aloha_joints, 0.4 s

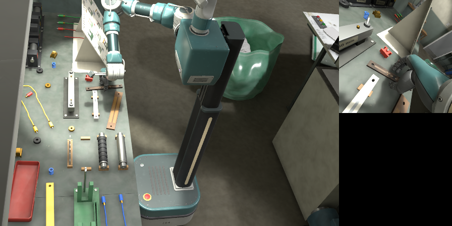R joints 83 33 -124 117 -118 99 -3, 385 -175 17, 0 -4 -100, 11 -99 4, 32, tips 15 23 124, 24 70 126, 6 71 126, -10 41 59, -22 40 54. Torso joints 743. Base. Camera 574 1259 1389, -25 -65 -72, -97 18 18
[1.447, 0.580, -2.167, 2.043, -2.055, 1.731, -0.056, 0.34, 0.015, 0.023, 0.124, 0.024, 0.070, 0.126, 0.006, 0.071, 0.126, -0.010, 0.041, 0.059, -0.022, 0.040, 0.054, 0.743, 0.000, 0.000, 0.000]

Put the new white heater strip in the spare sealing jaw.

[1.458, 0.586, -2.163, 2.056, -2.047, 1.738, -0.058, 0.36, 0.015, 0.022, 0.124, 0.023, 0.071, 0.126, 0.006, 0.072, 0.126, -0.010, 0.040, 0.065, -0.021, 0.039, 0.059, 0.743, 0.000, 0.000, 0.000]
